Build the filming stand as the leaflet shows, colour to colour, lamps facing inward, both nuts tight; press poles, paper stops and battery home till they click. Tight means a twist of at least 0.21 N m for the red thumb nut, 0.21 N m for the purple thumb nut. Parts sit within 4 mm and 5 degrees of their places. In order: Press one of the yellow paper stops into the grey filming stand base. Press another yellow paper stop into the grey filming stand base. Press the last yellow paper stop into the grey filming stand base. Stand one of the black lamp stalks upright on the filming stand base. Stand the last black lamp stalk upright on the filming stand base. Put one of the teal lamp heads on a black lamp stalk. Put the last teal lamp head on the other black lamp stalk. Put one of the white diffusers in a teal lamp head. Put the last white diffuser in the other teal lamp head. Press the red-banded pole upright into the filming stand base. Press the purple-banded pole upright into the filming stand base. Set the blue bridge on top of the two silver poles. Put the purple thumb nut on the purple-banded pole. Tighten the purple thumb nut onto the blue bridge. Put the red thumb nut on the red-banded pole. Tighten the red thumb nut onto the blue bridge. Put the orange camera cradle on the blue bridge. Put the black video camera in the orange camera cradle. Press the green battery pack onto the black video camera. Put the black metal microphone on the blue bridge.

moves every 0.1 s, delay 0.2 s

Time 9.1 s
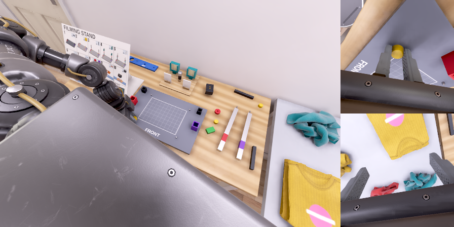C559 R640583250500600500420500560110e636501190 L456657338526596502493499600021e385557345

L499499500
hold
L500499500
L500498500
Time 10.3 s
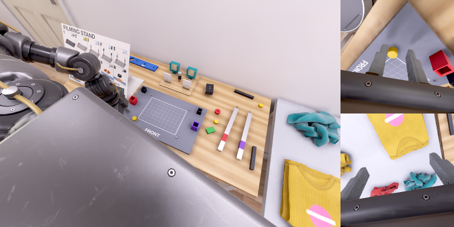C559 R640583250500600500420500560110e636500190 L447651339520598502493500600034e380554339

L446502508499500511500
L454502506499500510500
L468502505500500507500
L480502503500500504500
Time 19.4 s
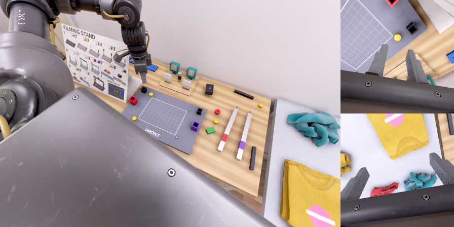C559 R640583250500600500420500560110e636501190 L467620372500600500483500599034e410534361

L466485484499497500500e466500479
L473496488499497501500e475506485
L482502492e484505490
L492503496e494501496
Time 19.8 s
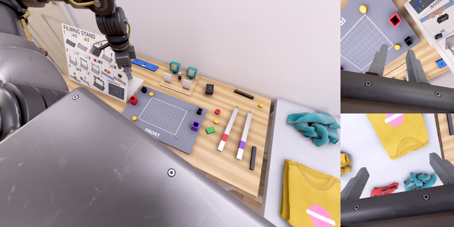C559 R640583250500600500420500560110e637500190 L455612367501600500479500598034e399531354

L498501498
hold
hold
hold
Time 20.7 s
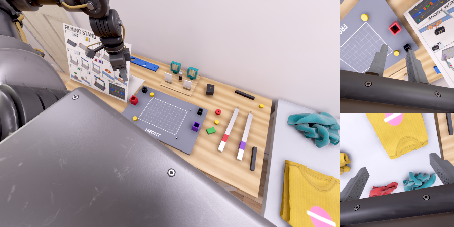C559 R640583250500600500420500560110e636500190 L452612365499600500478500597034e395533352

B500500543
R499500501 B500500551
B500500559
R500500501 L499500500 B500500564
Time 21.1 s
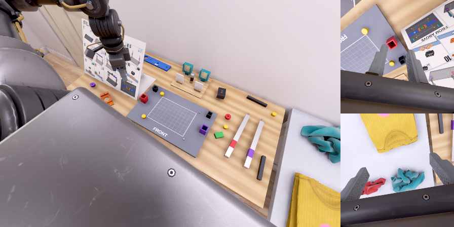C559 R640583250500600500420500560110e636500190 L452612365499600500478500597034e395533352

B500500571
B500500576
B500500580
B500500582
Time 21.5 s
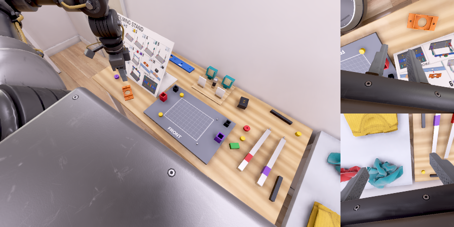C559 R640583251500600500420500560110e635500186 L451612365499600500478500597034e398533354

R499500500 B500500585
L499500499500499500500 B500500588
B500500587
B500500587
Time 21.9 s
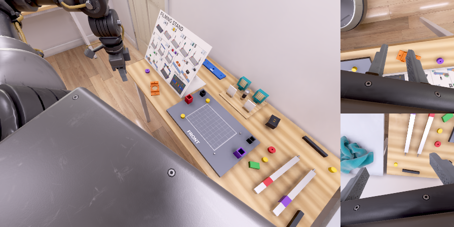C559 R640583251500600500420500560110e635500186 L451612365500600500477500597034e398533354

B500500586
B500500584
B500500580
L501500500 B500500575
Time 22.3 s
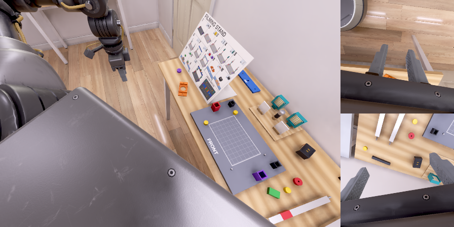C559 R640583251500600500420500560110e636500190 L451613365500600500477500597034e394533351

B500500570
B500500564
R501500499 B500500558
B500500549
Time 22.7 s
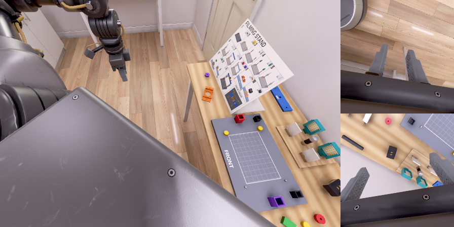C559 R640583251500600500420500560110e637500190 L451613365500600500477500597034e395533351

B500500542
L501499500 B500500534
R500500499 L501499500500501500500 B500500526
R500500498 B500500516
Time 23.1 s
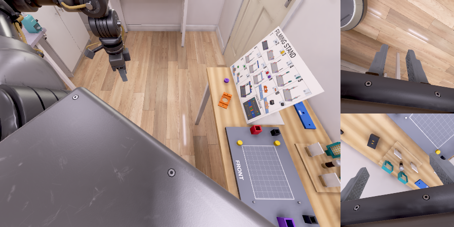C559 R640583251500600500420500560110e636500188 L451613365500600500477500597034e396533353

R501500498 L502500500 B501500508
B507500502
B520500500
B536500499
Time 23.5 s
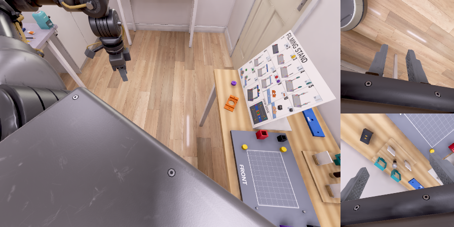C559 R640583250500600500420500560110e637500190 L452613365500600500478500597034e395533352

B549500499
B558500499
B560500500
B558500500
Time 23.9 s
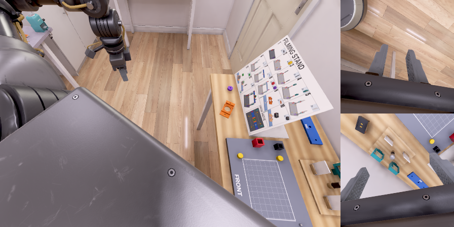C559 R640583250500600500420500560110e637500190 L452613365500600500478500597034e395533351

B551500500
B538500500
B524500500
B509500499
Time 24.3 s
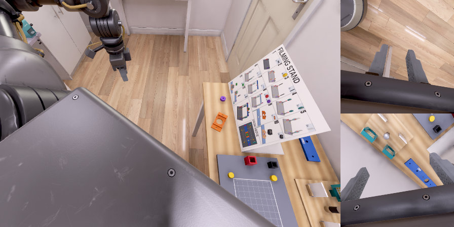C559 R640583250500600500420500560110e636500189 L452613365499600499478500597034e394533351

B501500493
B498500483
B499500472
R502501500 B500500462
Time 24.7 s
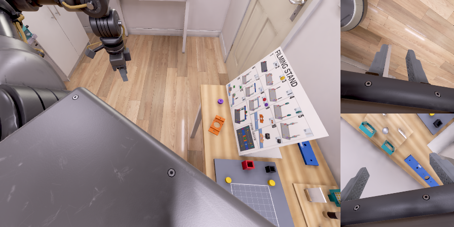C559 R640583250500600500420500560110e637500191 L452613365500600500478500597034e395533351

B501500453
L502500500 B500500444
R500500498 L501499499 B500500436
B500500430
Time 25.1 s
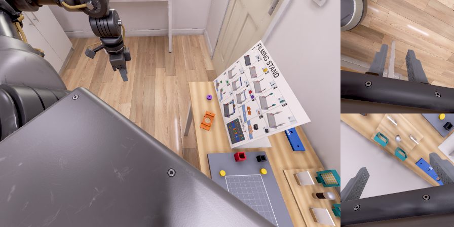C559 R640583250500600500420500560110e637500192 L452613365500600500478500597034e392533349

R500500498 B500500425
L501500501 B500500421
B500500417
B500500416
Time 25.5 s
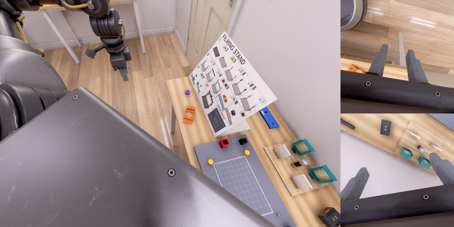C559 R640583249500600500420500560110e637501193 L452613365500600500478500597034e392533349

R500500499 B500500414
B500500414
B500500416
B500500420
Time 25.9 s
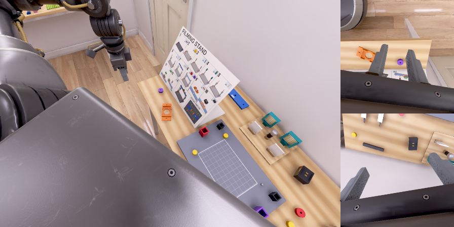C559 R640583249500600500420500560110e638501194 L452612365500600500478500597034e392533349

B500500426
B500500431
B500500438
B500500445
